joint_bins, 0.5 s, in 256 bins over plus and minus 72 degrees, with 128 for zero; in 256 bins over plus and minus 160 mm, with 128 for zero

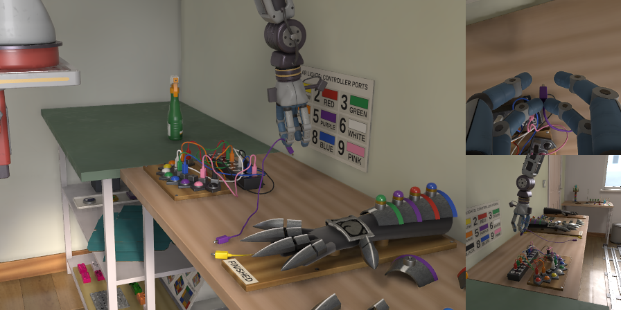R joints -1 61 96 5 15 98, 758 16 126, 16 2 -99, -19 -98 -6, 26, tips 18 -21 147, 18 21 147, -18 8 144, -18 -8 145. Torso joints 599. Base. Camera 81 -1144 451, 39 88 -26, 92 -40 1

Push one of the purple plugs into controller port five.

114 138 102 131 178 130 53 128 128 128 128 128 128 128 128 128 128 128 128 128 128 128 128
